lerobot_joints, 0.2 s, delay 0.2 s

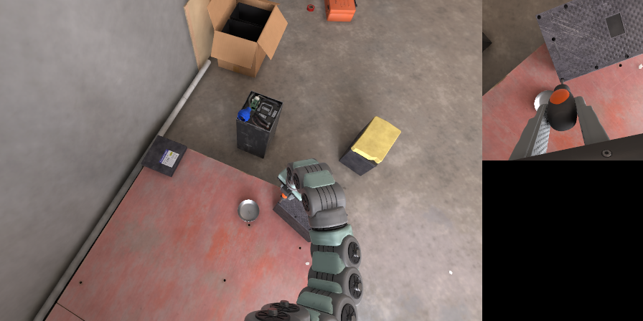R joints 27 1 26 27 54 -34 62, 390 -280 393, 0 0 -100, -97 -23 0, 34. Torso joints 95. Base. Head -26 69. Camera 271 -25 1288, 33 -16 -93, -43 -90 0
{"j1.pos": 27.5, "j2.pos": 1.2, "j3.pos": 26.4, "j4.pos": 26.5, "j5.pos": 54.5, "j6.pos": -34.4, "j7.pos": 61.9, "grip.pos": 31, "t1.pos": 94.8, "forward.pos": 0.0, "left.pos": 0.0, "turn_left.pos": 0.0, "pan.pos": -25.7, "tilt.pos": 68.7}

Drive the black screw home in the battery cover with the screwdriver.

{"j1.pos": 27.7, "j2.pos": 1.0, "j3.pos": 25.9, "j4.pos": 26.5, "j5.pos": 53.7, "j6.pos": -34.1, "j7.pos": 111.5, "grip.pos": 22, "t1.pos": 94.8, "forward.pos": 0.1, "left.pos": 0.1, "turn_left.pos": 0.0, "pan.pos": -25.7, "tilt.pos": 68.7}
